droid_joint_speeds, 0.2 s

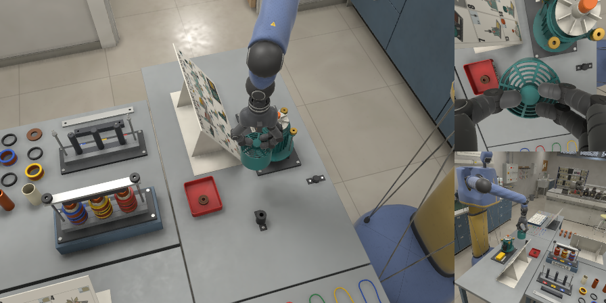R joints 102 39 -117 105 -69 5 -12, 741 -228 261, -2 1 -100, -97 24 2, 20, tips 0 -24 160, 15 20 161, -15 18 161. Torso joints 893. Base. Camera 1033 484 1357, -15 -54 -83, -96 27 0

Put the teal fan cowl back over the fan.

[0.21, 0.33, 0.11, 0.37, -0.23, 0.04, 0.47, 0.96, 0.000, 0.000, 0.000, 0.000, 0.000, 0.000, 0.000, 0.000, 0.000, 0.000, 0.000, 0.000, 0.00]
